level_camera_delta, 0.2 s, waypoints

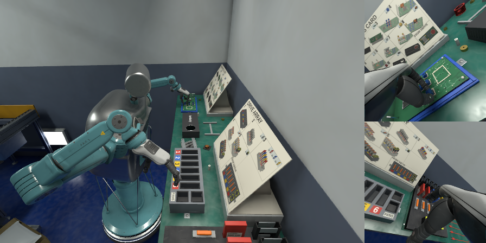R -84 460 426, 0 100 0, 92 0 -39, 96, tips 15 -12 123, 21 106 124, 4 106 125. L 7 662 1411, 0 100 0, -100 0 -6, 4, tips 15 -32 125, 16 -57 126, 6 -44 69. Base. Camera 701, -1 52 86, 100 3 0

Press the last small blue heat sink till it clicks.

R500500500t500500500i500500500 L501499500500509500496t500496499i501505499m500500500 B500500500
